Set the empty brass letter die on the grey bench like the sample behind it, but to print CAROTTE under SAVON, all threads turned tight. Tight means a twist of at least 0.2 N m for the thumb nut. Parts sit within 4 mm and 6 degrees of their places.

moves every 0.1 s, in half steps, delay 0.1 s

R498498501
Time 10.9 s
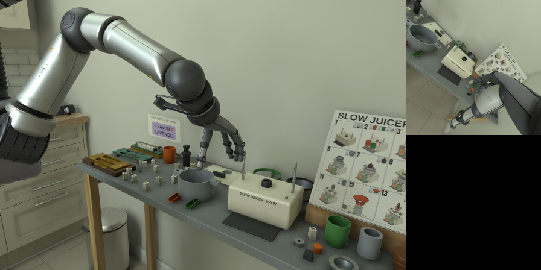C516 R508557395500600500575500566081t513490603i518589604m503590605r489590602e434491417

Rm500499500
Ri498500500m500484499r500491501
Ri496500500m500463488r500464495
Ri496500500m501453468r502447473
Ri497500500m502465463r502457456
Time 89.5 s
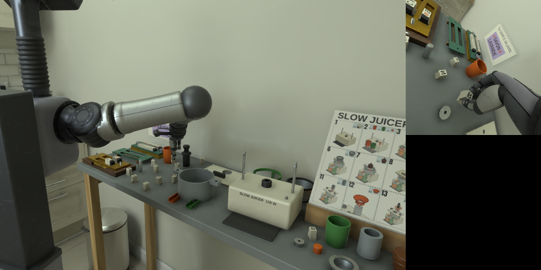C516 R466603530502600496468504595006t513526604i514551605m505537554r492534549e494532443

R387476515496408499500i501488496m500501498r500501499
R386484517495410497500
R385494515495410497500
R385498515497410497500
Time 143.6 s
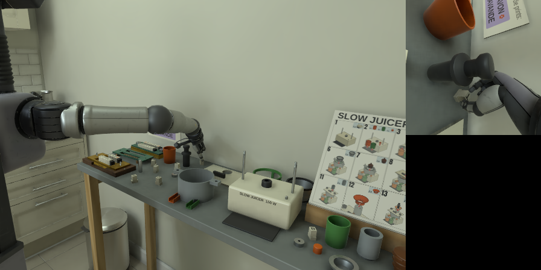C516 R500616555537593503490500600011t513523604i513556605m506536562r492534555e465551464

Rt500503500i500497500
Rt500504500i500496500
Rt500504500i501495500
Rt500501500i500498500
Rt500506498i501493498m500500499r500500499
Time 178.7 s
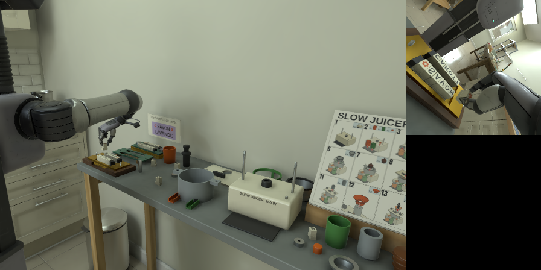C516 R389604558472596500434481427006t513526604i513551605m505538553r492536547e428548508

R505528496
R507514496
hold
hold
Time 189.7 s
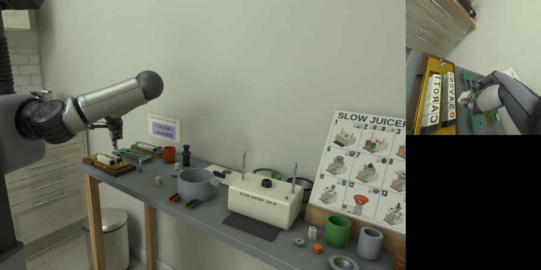C516 R402600548501599511495490599006t513525604i513551605m506538552r492536547e456527477

R398504509510590499500
R401510506510588499500
R415518503509582497500
R439528500507566496500
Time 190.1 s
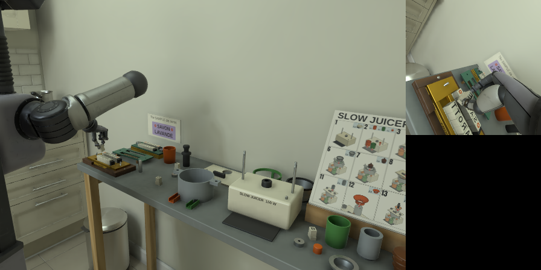C516 R386602550508599514546484588006t513525604i513551605m506538552r492536547e435529500

R474534498503542497500
R503534497502518499500
R514522497
hold
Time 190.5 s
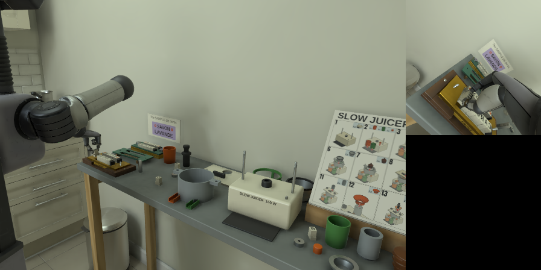C516 R383608550512598514561482577006t513525604i513551605m506538552r492536547e428534506

hold
hold
hold
hold
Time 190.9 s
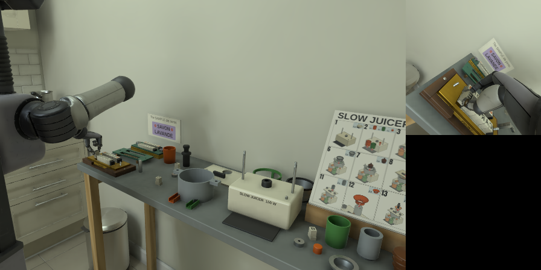C516 R384608550512598514560482578006t513525604i513551605m506538552r492536547e428534506

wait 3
R499500498502502499500
R501502496e501510502
R502504493504504499500
R501506496
R499508498
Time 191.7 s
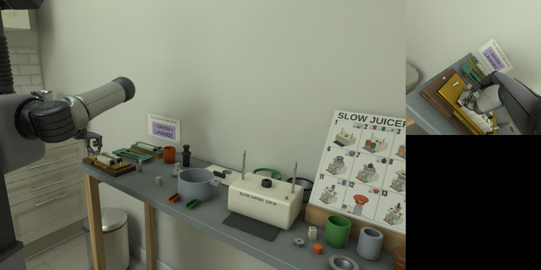C516 R384609549512598515562481576006t513525604i513551605m506538552r492536547e428535506

R499508498
R497506499
R497504497
hold
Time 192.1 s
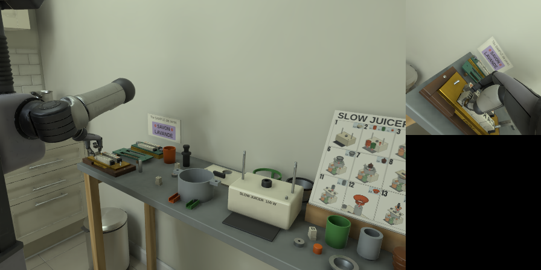C516 R384610549512598515562480576006t513525604i513551605m506538552r492536547e428536506

R497500497496500501500
R497500499493500504500
R501500502487500511500
R503502503482500515500
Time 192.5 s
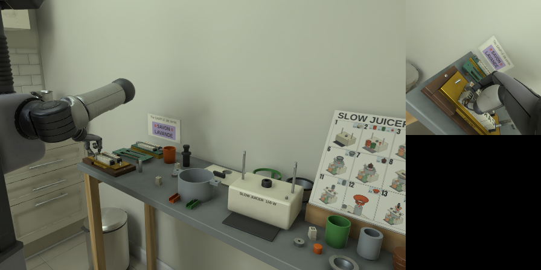C516 R384611549511599513562483576006t513526604i513551606m506538552r492536547e429536506

R504504505480500515500
R504506505484500514500
R501508504
R501508502
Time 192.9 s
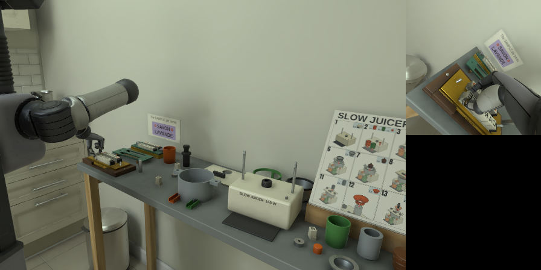C516 R384612549502600502563497578006t513526604i513551606m506538552r492536547e432536504

hold
hold
hold
Rt501508498i501491497
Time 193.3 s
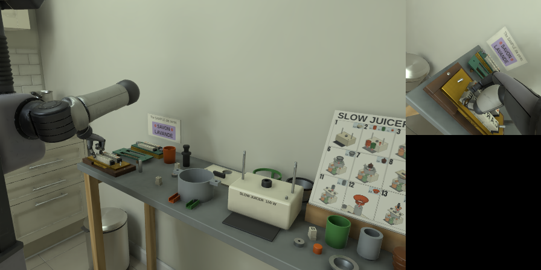C516 R385612550501600501563498578008t512525604i513552606m506538552r492536547e432537504

Rt500501500i500498500
Rt500499500i500501500
Rt500498500i500503500
Rt500497500i500503500
Rt500497500i500503500
Rt500498500i499504500m500500502r500499502
Rt501500500i500502500m500500503r500499504
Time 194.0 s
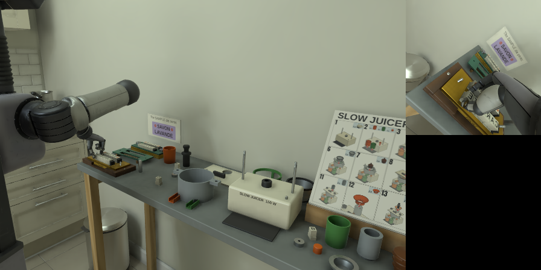C516 R385613550501600501563498578013t512522604i513555606m506538552r492536547e432537504

Rm500500505r500499504
Ri500501499r500499504
R500490500t500495500i500507499m500498504r500499504
R503470501t500486500i500517499m500499503
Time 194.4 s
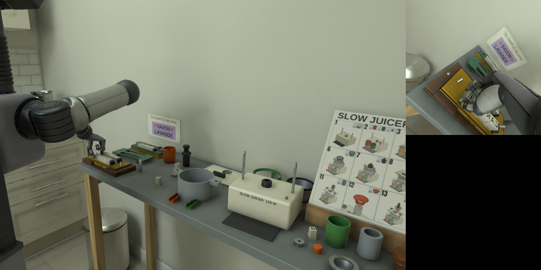C516 R385612550501600501563498578013t513522604i513557605m506538557r492534552e432536504

R516454511t499478500i500528498m500499503r500500503e520480483
R549450534500496500500t500474499i501536495m500500503e537482471
R587462557498494501500t500480498i501531494e552488459
R613478574498492501500i500508499e555496456
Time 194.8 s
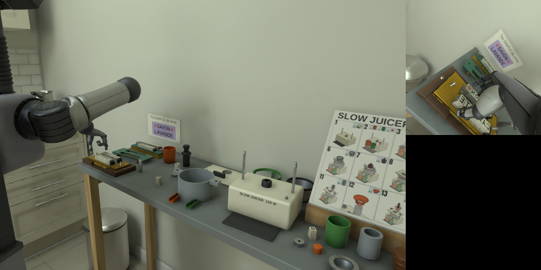C516 R389605553501600501562498578054t513497605i513591603m506536561r492534555e438533500

R622492579498492501500t500495499i499495502e547506463
R617504577501492502500i499493503e539514470
R600512566501494502500i500496502e526522483
R570522546500496500500e513520494
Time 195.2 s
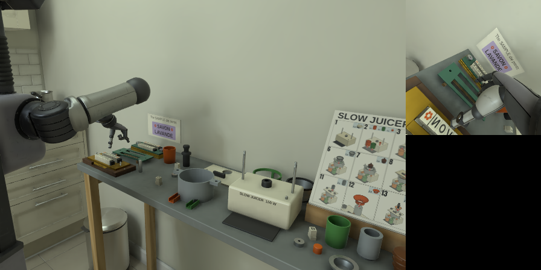C516 R410604567500600500558500581062t513489603i513590603m506537562r492534555e445535494

R539522527e504518501
R514516510
hold
hold
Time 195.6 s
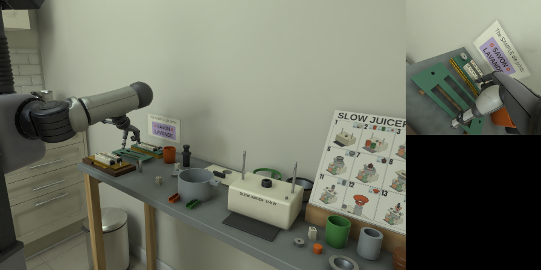C516 R418608572500600499557500582061t513489603i513589604m506537562r492534555e446537494

R497498499
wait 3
Rm500500501
Ri501500500m499500507r500499503
Ri503500500m498507524r499499516
Ri504500500m498529538r498518540
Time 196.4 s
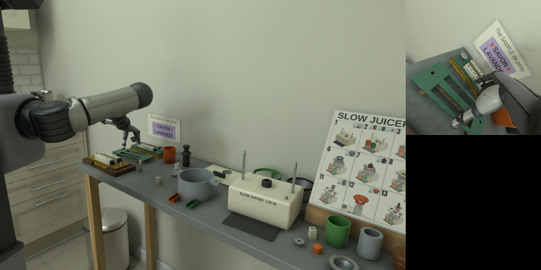C516 R418608572500600500557500582060t513489603i514588604m505537572r492532561e446537494

Rm498548534r498547543
Ri502503499m500539518r499551528
Rm501524503r499539507
Rm500512499r500518498
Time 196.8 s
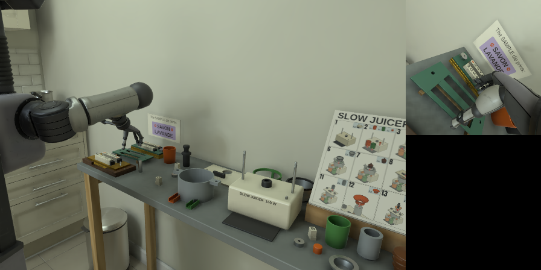C516 R418608572500600500557500582081t513489603i517586605m503582606r490582604e446537494

Rr500508498
R497504499t500502500i501500500m500501500r500500499
R497520499500498500500t500508502i500497501m500496500
R497534499t500503501i500499500m500498500
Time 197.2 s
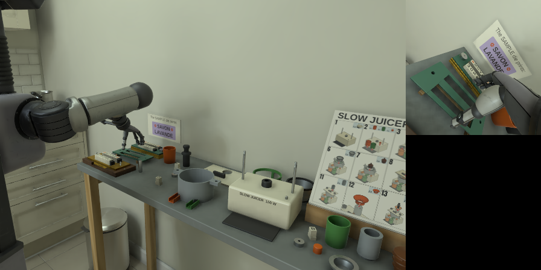C516 R418609572500600500557500582081t513492604i518585606m503587605r490587602e446538494

R498542501
R498540501i500502499
R498534501
R497526497
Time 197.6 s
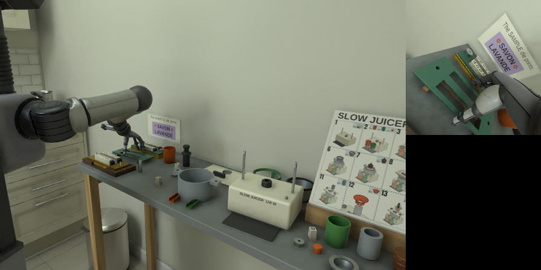C516 R418616572500600500557500582079t513493604i517582606m503586605r489587602e445541496

R497514499
hold
Ri500504499
Ri500505498
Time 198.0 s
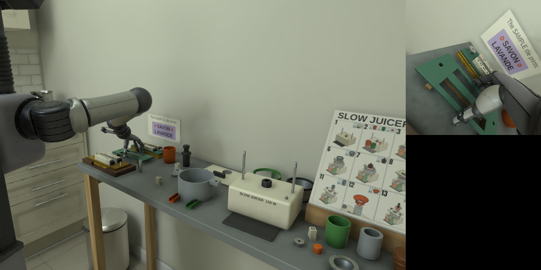C516 R418618572500600500556500583079t513493604i517583606m503586605r489587602e444542496

Rt500506500i500500499m500494500r500495500
hold
Ri500499499m500494500r500495500
Rt500499500i500505498m500494500r500495500
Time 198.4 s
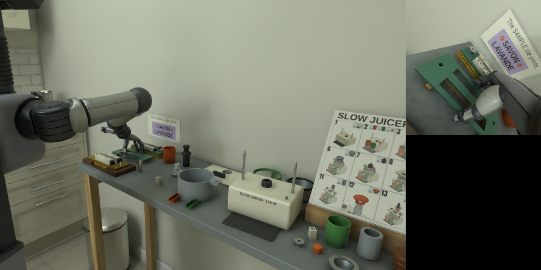C516 R418618572500600500556500583071t513497604i517581606m503580605r490582602e444542496

Rm500494500r500495500
Rt500505501i500505499m500500501r500498500
Rt500515501i500499500m500499500
Rt500523501i500493502m500497500
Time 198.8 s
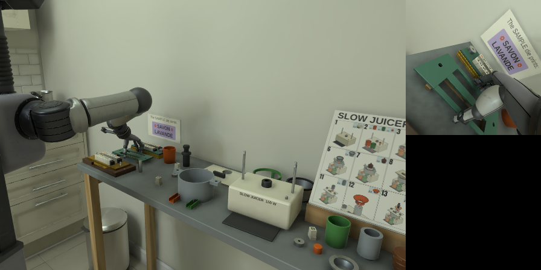C516 R417618572500600500556500583071t513498605i517584606m503579605r490579602e444542496

Rt500523500i500491502m500494500r500496500
Rt500520500m500491500r500494501
hold
Rt499519499i500492501
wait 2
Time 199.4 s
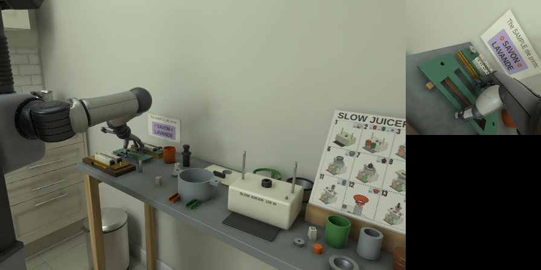C516 R418618572500600500556500583067t513501605i517581607m503580605r489580602e444542496

R497480499
R496460495
R489438485
R478432472e513468481
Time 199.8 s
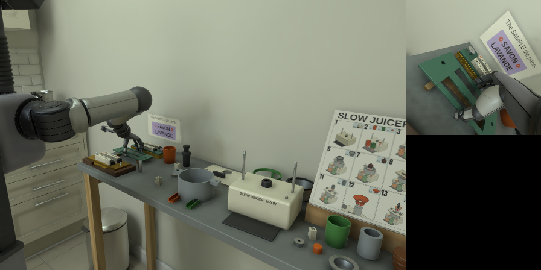C516 R417615571500600500557500582067t513500605i517581606m503580605r489579602e445539495

R467442458
R458460449500502500500t498520500i500494502m501492500r501496500
R445478430
R433488413500504500500e502486493
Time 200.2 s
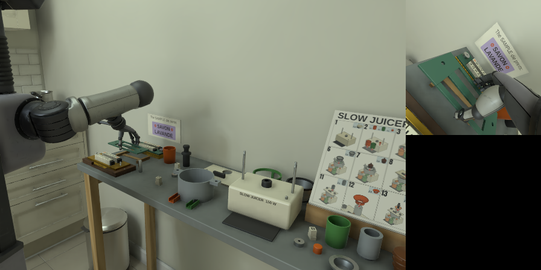C516 R412606564500600500557500582067t513501605i517581607m503580605r489580602e447534492

R428500406e501494497
R433508413
R447514436498502501500
R465518459
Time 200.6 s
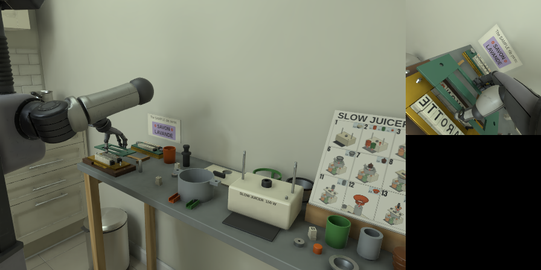C516 R400606548500600500558500581067t513501605i517581607m503580605r490580602e446534493

R482512479
hold
R497500497
hold
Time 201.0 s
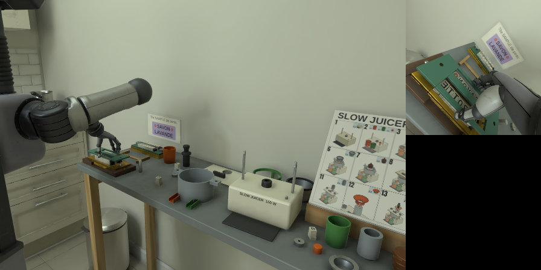C516 R397608545500600500559500581067t513501605i517581607m503580605r490580602e445534494

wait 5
R498500501503500501500
R498504501505502503500
hold
hold
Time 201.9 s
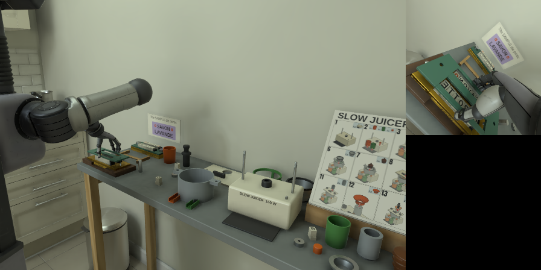C516 R397609545499600501559500581067t513501605i517581607m503580605r490580602e446535494

R500502500
R499504498
R499506498
R497506499
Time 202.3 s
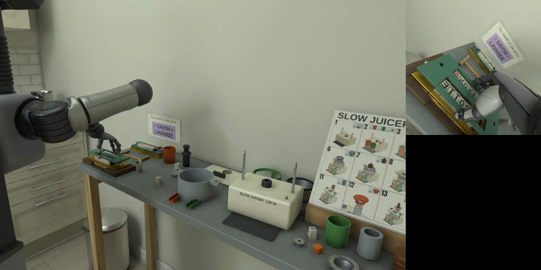C516 R397610545498600502559500580067t513501605i517581607m503580605r490580602e446535494

R497506499
R498508501
R498508501
R498510501
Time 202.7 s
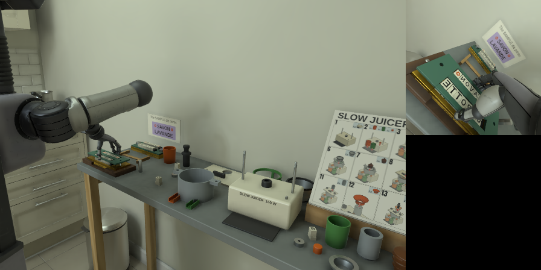C516 R397612545499600501559500580067t513501605i517581607m503580605r490580602e445536494

R497510499
R497510499
R497508499
hold
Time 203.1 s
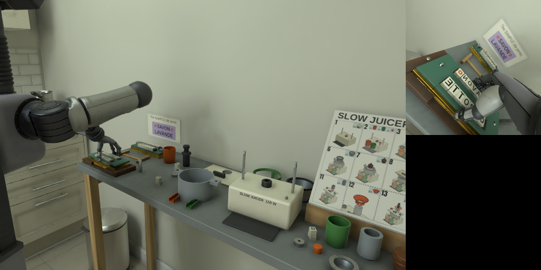C516 R397614545499600502559500580067t513501605i517581607m503580605r490580602e445537495

hold
hold
Rt499515500i500495501m501494500
Rt500505500i500498500m500498500r500499500
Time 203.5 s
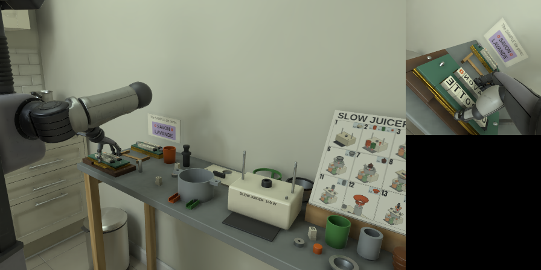C516 R397614545498600502559500580067t513501605i517581607m503580606r490580602e445537495

Rt500499500i500501500m500501500r500501500
Rt500498500i500502499m500502500r500502500
Rt500497500m500503500r500504500
Rt500496500m500504500r500505500
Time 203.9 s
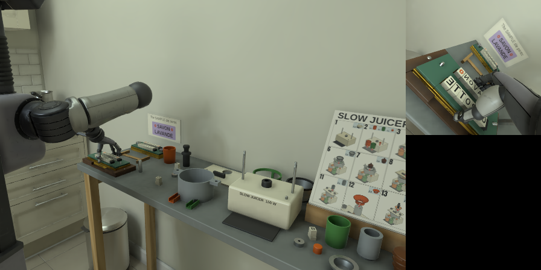C516 R397614545499600502559500580071t513498604i517582606m503582606r490581602e445537495

Rt500494500i500505499m500505500r500506500
Ri500508498m500504500
Ri500509498
Ri500505499
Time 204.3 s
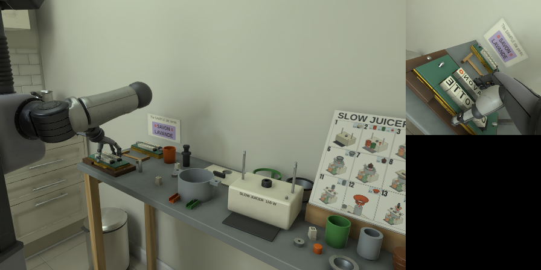C516 R397614545499600502559500580081t513492604i517586605m503587606r490588602e445537495

R500500500
Ri500499501
R498496501
R497480499
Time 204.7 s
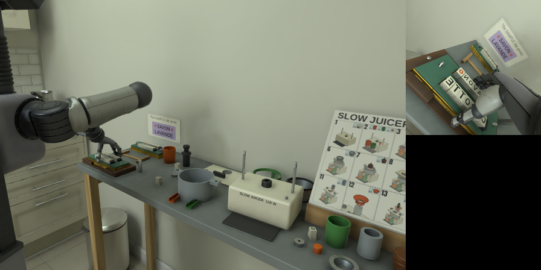C516 R397614545499600502559500580081t513492604i517589604m503587606r490588602e445537495

R497464499
R497454499
R497456499e508482487
R497470499
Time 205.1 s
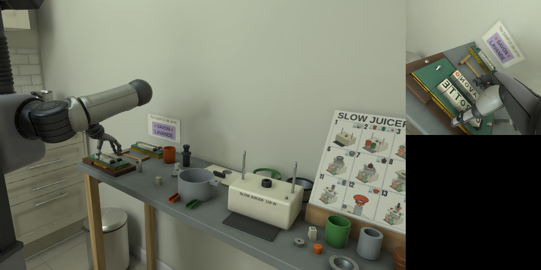C516 R397608545498600502559500580081t513492604i517586605m503587606r490588602e446534493

hold
hold
hold
hold
hold
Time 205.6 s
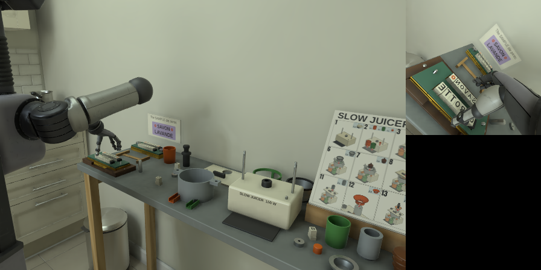C516 R397606545499600502559500580081t513492604i517586605m503587606r490588602e446533493

hold
Rt500499500i499502499m500486499r500493501
Ri497503499m500463487r500469496
Rt500498500i496503499m501454467r501452478
Rm502467461r502457458
Rm502486471r501477462
